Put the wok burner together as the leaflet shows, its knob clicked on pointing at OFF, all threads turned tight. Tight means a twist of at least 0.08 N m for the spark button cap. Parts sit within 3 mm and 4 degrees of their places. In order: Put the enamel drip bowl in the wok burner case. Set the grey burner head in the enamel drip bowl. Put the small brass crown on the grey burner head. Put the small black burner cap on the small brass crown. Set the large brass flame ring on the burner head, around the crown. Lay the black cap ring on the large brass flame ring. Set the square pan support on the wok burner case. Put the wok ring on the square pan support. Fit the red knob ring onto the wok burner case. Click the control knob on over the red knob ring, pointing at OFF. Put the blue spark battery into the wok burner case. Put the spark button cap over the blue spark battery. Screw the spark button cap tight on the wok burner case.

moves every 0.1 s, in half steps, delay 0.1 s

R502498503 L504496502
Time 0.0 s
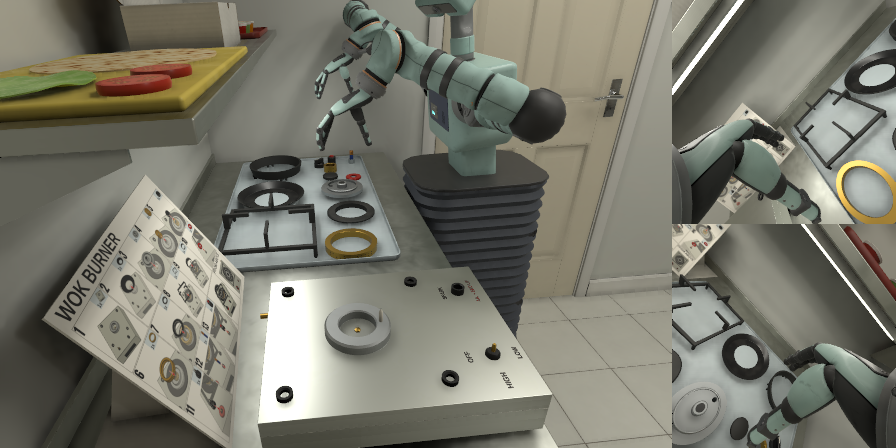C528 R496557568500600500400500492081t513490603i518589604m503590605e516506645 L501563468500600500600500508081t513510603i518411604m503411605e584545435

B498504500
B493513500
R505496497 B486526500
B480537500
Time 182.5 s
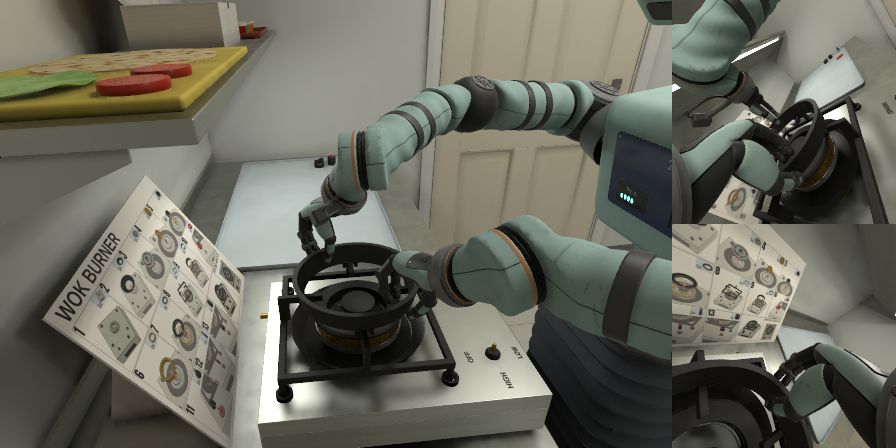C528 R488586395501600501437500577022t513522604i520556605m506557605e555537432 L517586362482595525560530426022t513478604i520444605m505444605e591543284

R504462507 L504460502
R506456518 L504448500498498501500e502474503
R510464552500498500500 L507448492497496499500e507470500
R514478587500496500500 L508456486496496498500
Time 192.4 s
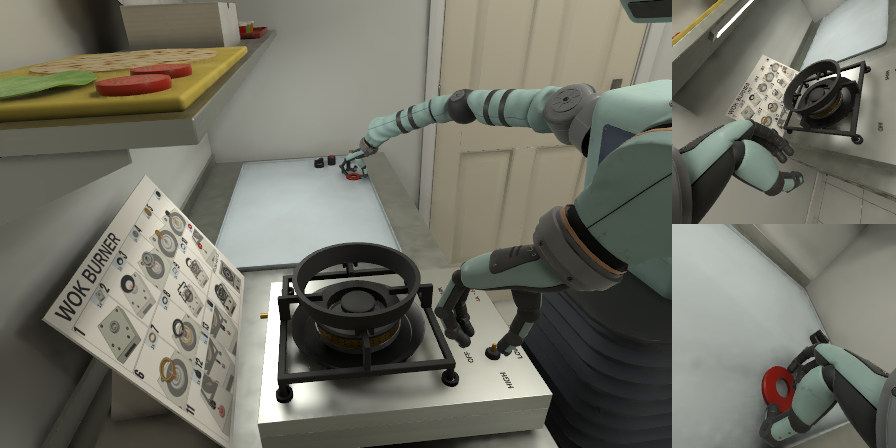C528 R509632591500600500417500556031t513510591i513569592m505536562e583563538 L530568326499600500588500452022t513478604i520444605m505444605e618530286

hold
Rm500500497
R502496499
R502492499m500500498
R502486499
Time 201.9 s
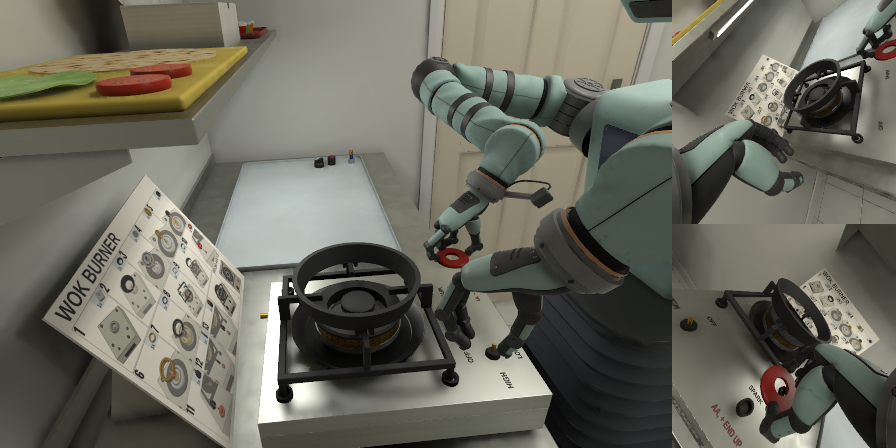C528 R545594394500600502405501470030t514512592i513569592m505538552e548535472 L530569326500600500588500452022t513478604i520444605m505444605e618529286

R506494483498496501500
hold
R500498507
hold
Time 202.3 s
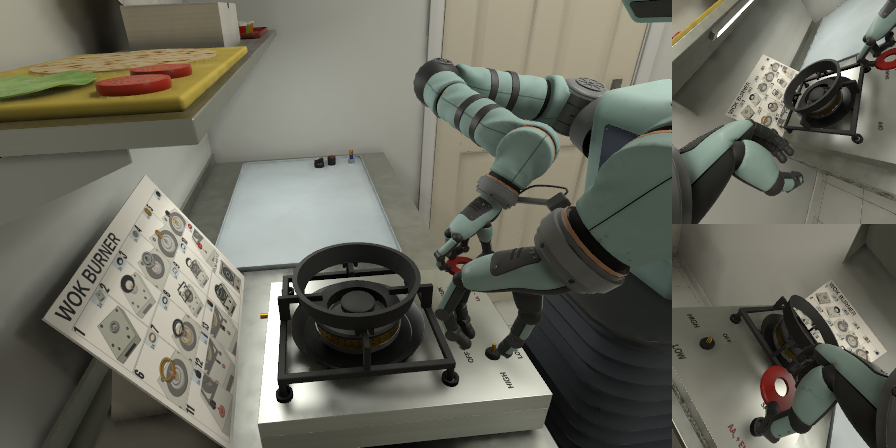C528 R545594392500600501405500468030t514512592i513569592m505538552e548535470 L530568326499600500588500452022t513478604i520444605m505444605e618529286

hold
hold
R500498504
hold
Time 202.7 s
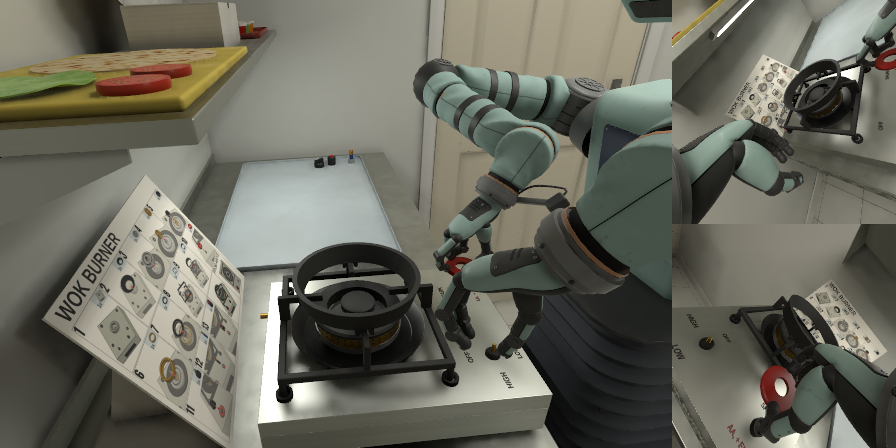C528 R545594392500600501405500468030t514512592i513569592m505538552e548535470 L530569326499600500588500452022t513478604i520444605m505444605e618529286

hold
Rt498509498i502488497
hold
R507494473498496501500
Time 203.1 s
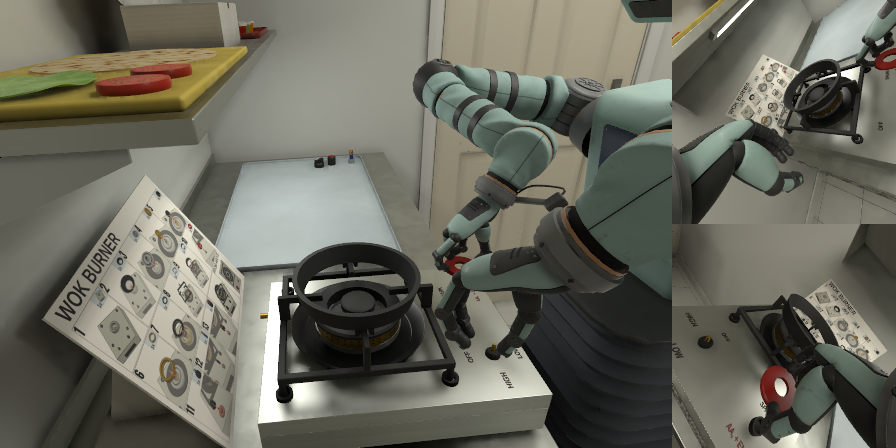C528 R545594392500600501405500468030t513511592i514569592m505538552e548535470 L530569326499600500588500452022t513478604i520444605m505444605e618529286

R516488424498490501500
R522488395500486500500
R523492396500486500500
R517508418498488501500
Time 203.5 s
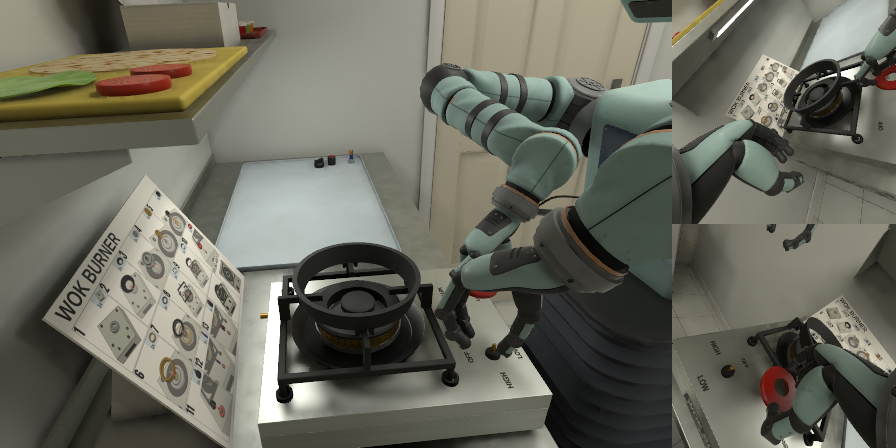C528 R549593372500600501408501460030t512511592i514569592m505538552e550536453 L530569326500600500588500452022t513478604i520444605m505444605e618529286

R513528446498492501500
R507536473
R505530493498498501500
R504520500
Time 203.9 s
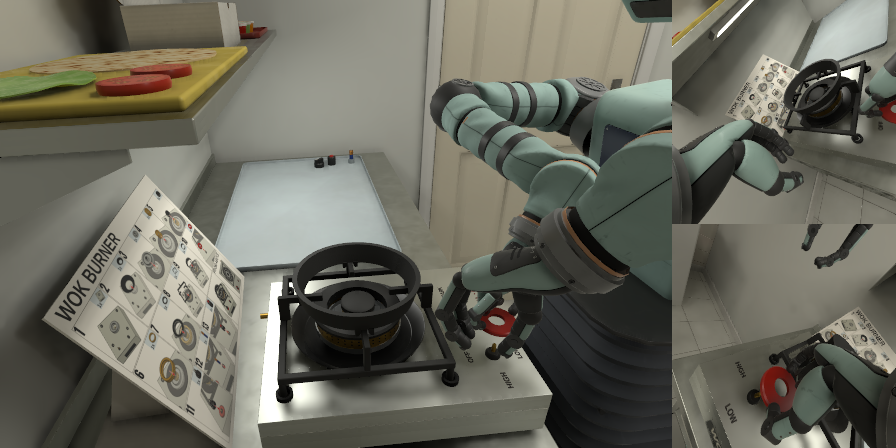C528 R550600364500600501410500457030t512511592i514569592m505538552e552542445 L530569326499600500588500452022t513478604i520444605m505444605e618529286

R503510501
hold
hold
Rt501510497
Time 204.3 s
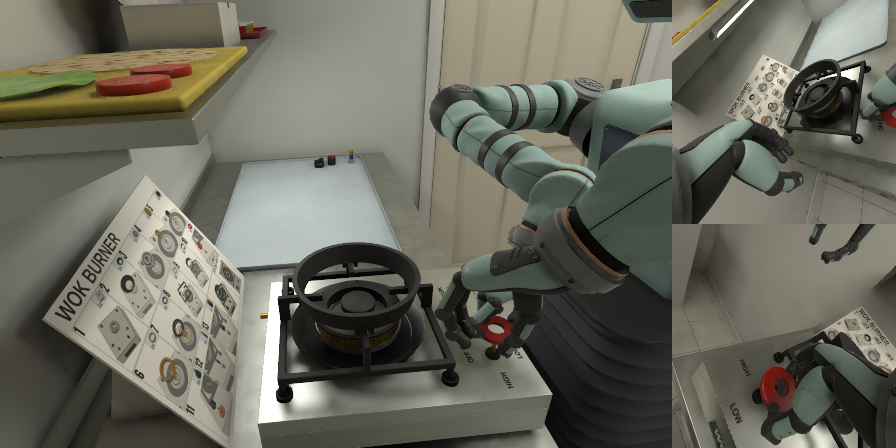C528 R550601364500600501410500456030t512511592i514569592m505538552e552543445 L530569326499600500588500452022t513478604i520444605m505444605e618529286

hold
hold
hold
hold
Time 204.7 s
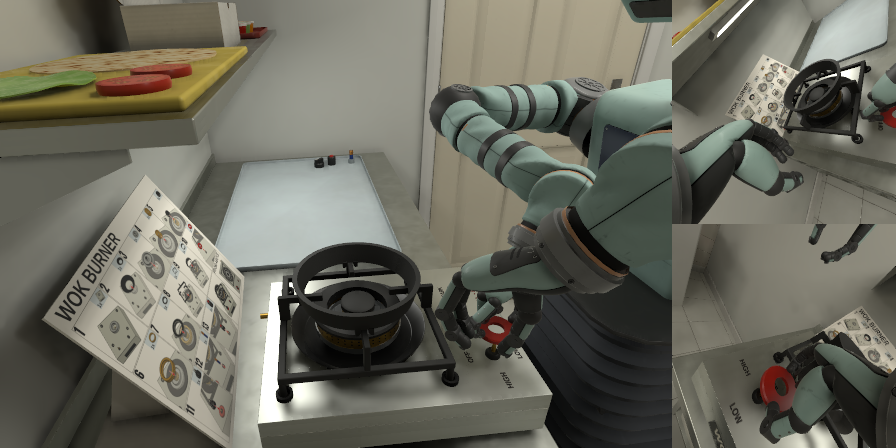C528 R550601364500600501410500456030t514512592i514569592m505538552e552544445 L530569326499600500588500452022t513478604i520444605m505444605e618529286

hold
R504496502
hold
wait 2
R502504503496500498500
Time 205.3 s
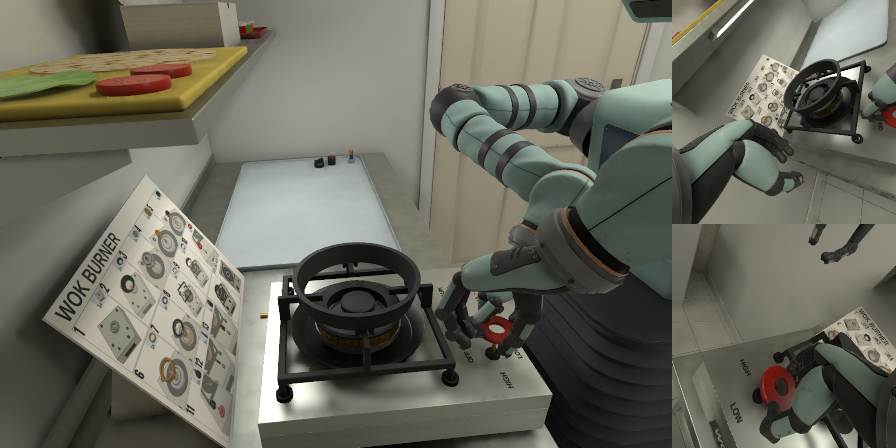C528 R550601364500600501410500456030t514512592i514569592m505538552e552543445 L530569326499600500588500452022t513478604i520444605m505444605e618529286

R505512504494500494500
R505520504493500492500e493534511
R504528502494500494500
R504524502496500498500
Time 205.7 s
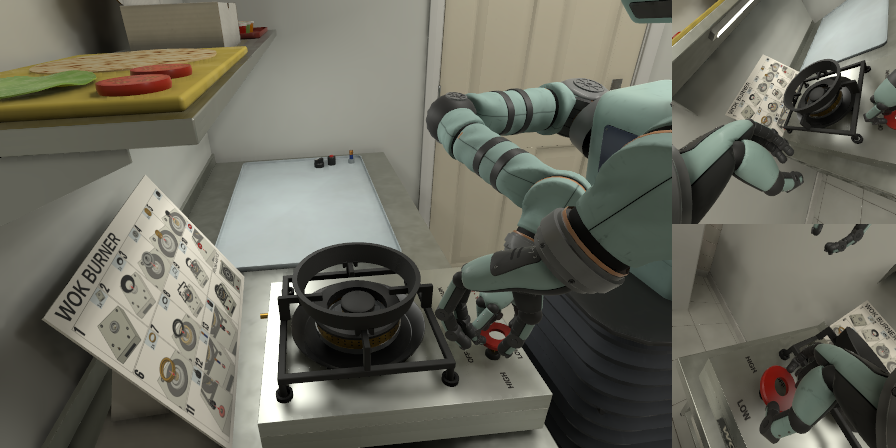C528 R551606364504600496410502456030t514512592i514569592m505538552e551549447 L530569326500600500588500452022t513478604i520444605m505444605e618530286

R504514502497500499500
R503508501
hold
hold
